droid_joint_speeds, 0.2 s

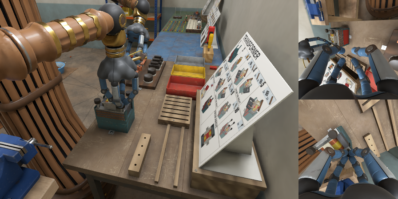R joints 44 71 -101 124 68 -91 155, 515 -102 158, 0 0 -100, 28 -96 0, 10, tips 0 -15 177, 15 0 177, 0 15 178, -15 1 178. L joints 89 71 -112 134 92 -54 -2, 441 173 205, 6 -70 -71, -75 44 -50, 35, tips 0 28 179, 27 0 179, 0 -28 179, -28 0 178. Torso joints 471. Base. Camera 788 -573 542, -27 77 -58, 95 32 0

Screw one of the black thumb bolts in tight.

[0.00, 0.02, 0.04, 0.02, 0.04, -0.04, -0.09, 0.92, 0.000, -0.023, 0.014, 0.037, 0.000, 0.018, 0.001, 0.042, 0.018, -0.045, -0.003, 0.017, 0.00, 0.00, 0.00, 0.00, 0.00, 0.00, 0.00, 0.82, 0.000, 0.000, 0.000, 0.000, 0.000, 0.000, 0.000, 0.000, 0.000, 0.000, 0.000, 0.000, 0.001, 0.000, 0.000, 0.00]
